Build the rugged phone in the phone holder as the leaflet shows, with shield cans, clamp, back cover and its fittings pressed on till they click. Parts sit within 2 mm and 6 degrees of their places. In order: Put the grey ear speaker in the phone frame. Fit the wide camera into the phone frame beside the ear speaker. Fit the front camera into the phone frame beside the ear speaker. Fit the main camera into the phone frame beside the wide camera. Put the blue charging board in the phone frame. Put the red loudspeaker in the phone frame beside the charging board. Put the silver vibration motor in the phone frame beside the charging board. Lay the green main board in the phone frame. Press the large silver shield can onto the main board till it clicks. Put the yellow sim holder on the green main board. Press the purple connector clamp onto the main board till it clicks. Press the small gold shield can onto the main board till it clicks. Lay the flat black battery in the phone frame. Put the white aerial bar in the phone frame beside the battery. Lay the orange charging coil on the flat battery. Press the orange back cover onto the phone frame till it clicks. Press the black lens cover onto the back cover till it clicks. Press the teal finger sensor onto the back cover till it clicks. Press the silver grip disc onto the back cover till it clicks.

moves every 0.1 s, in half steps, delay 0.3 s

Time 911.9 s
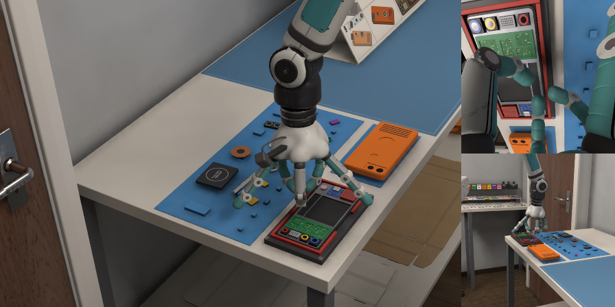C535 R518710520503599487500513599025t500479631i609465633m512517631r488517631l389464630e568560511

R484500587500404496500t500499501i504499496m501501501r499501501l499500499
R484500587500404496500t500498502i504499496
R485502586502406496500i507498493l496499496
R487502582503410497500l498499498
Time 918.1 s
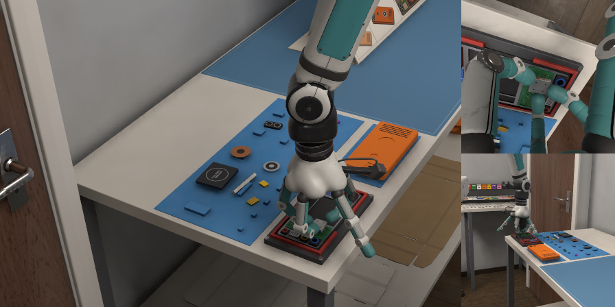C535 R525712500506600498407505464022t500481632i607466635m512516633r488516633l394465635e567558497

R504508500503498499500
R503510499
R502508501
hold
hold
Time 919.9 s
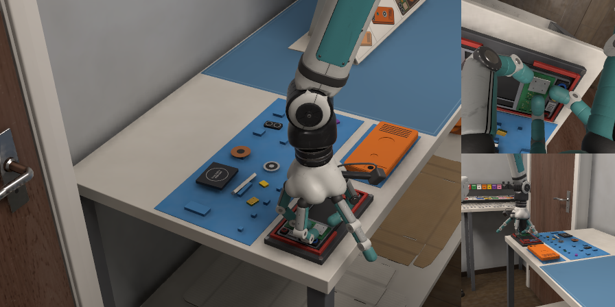C535 R525714500507600499407506463028t500478633i611464631m513518632r487518632l390464632e565560497

R504492500l497499497
hold
R502496501
hold
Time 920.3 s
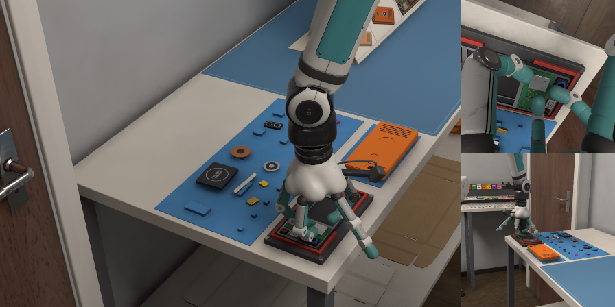C535 R525713501507600499407506463029t500478633i613463629m514518632r487518632l389464631e566559497

hold
R503498499499500502500t500502500m499499500r501499500l499500499
R503500499500500504500t500505500m497496500r503496500
R502500501501500507500
R502500501t500505500m497496500r503496500
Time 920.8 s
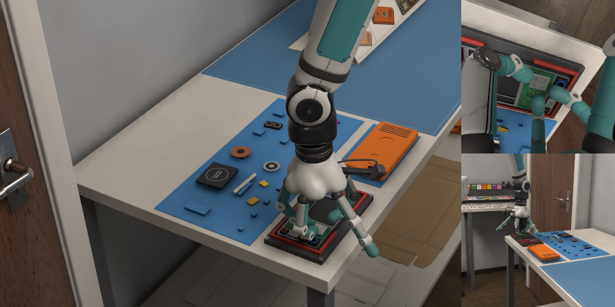C535 R525712501506600499407506463029t500478633i613463629m514518632r487518632l388464630e566558497

R503500499500500504500t500505500m497496500r503496500
R503502499500500504500t500505500m497496500r503496500
R503506499500500504500t500505500m497496500r503496500
R502512501t500505500m497496500r503496500
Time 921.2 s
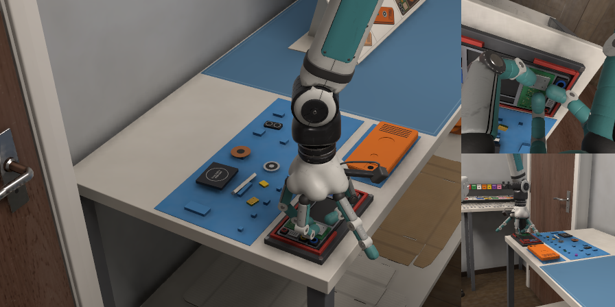C535 R525713501503600500407502463018t500483633i613463629m510514633r490514633l389464631e567558497

R504514502t500505500m497496500r503496500
R504520500t500505500m497497500r503496500
R506524501t500504500m497497500r503496500
R511530501t500503501m496498501r503497501
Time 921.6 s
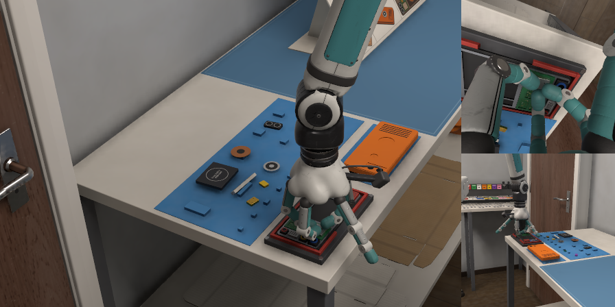C535 R525714500500600500407500463006t500490632i613463629m508509632r493509632l389464631e566558497

R513534501r503498502
R513536501m496499502
hold
Rm496499503r503498503
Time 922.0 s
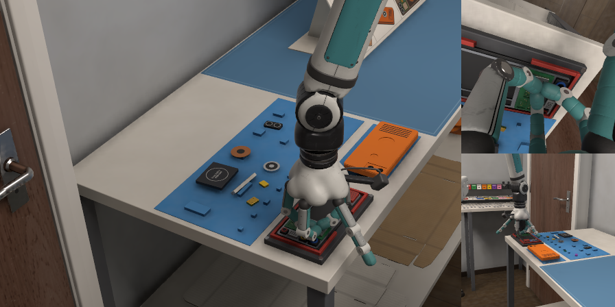C535 R524715500499600500407499463000t500494631i613463629m507505631r494506631l389464631e566559497

hold
Rm495498503r504497503
R514532502t500495501m499504501r500503501l497499497
R513510501t500491501m501508501r498507501
R512486503t500486501m504512501r495512501
R501476512501490498500t500485502m506514502r494513502
R490476522500476500500t500493501m504507501r496507501
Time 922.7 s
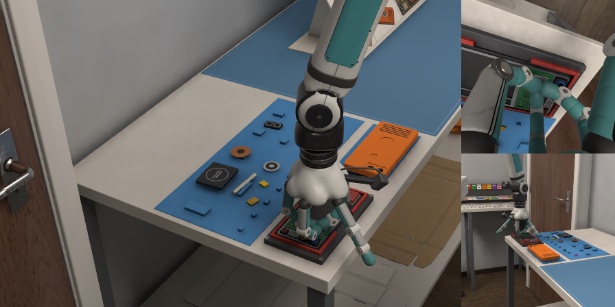C535 R524715500499600500407499463000t500493631i613463629m507504631r494505632l389464631e566559497

R482484536500456500500t500500501m501501500r498501500
R473488549500440500500t500503500m500498500r500498500
R465492563500426500500
R460494570500418500500
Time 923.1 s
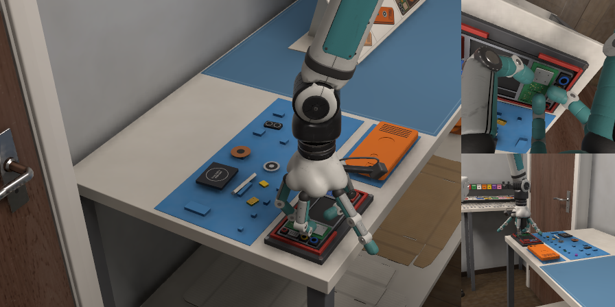C535 R523711503501600500410500456026t500478633i613463629m512517633r489517633l388464630e568557498

R458494573500412500500
R458496573500410500500
R457498575501410503500
R457502575501410503500
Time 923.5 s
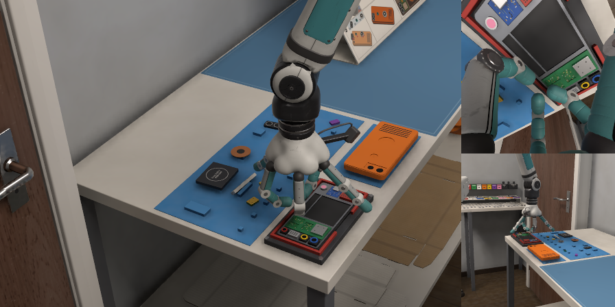C535 R516710516501600499446500416022t500481633i613463629m512515632r488516633l388464630e567559505

R462504569500416500500
R466504559500426500500
R475504546501444503500
R484506530501464503500
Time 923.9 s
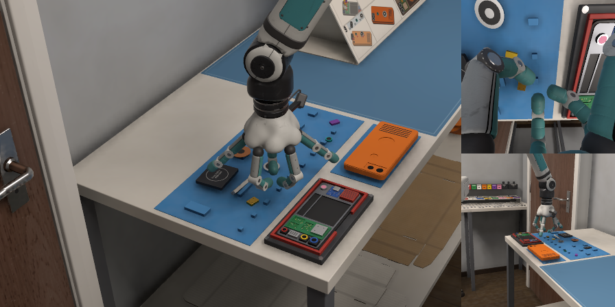C535 R506710533501600500512499401022t500481633i613463629m512515632r489515633l388464630e565566514

R493506515502480501500
hold
hold
hold
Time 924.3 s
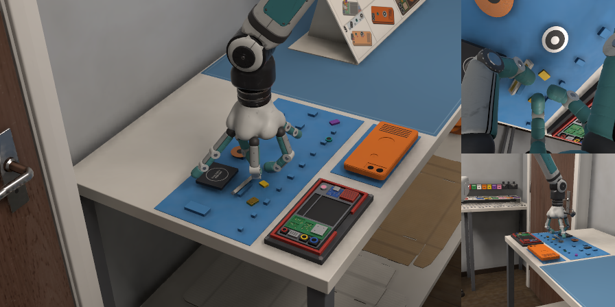C535 R500711543501600500553499415022t500481633i613463629m512515632r489515633l388464630e563572519

Rr505494501
R502498501
Rr504494501
Rr501498503
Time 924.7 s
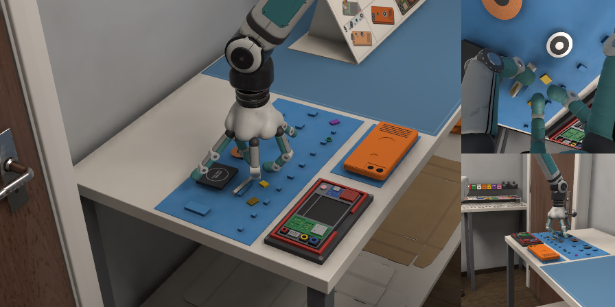C535 R499712544501600500556500417022t500481633i613463629m512515632r489515633l388464630e563573519

Rr499501504
Rr499502504
Rr498503504
Rr498503504
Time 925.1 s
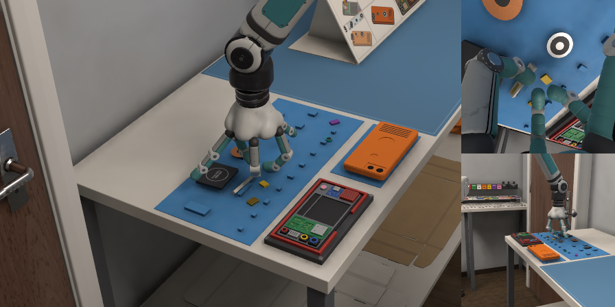C535 R499712544500600500555500417018t500481633i613463629m512515632r492510637l388464630e563573519

Rr498503504
Rr498503504
Rr498503504
Rr498503504
hold
R503506499
R503514499497498501500
R503516499
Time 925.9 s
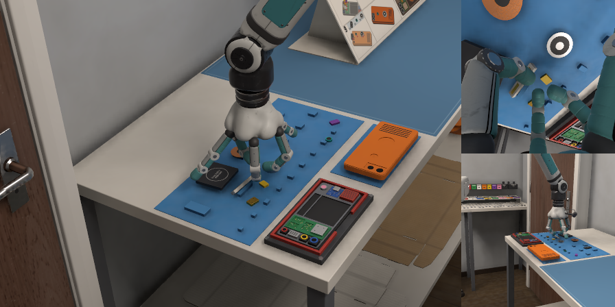C535 R499712544500600500555500417023t500481633i613463629m512515632r488517646l388464630e563573519

R504514500500500500500
R507506503
R510500507
R513498510
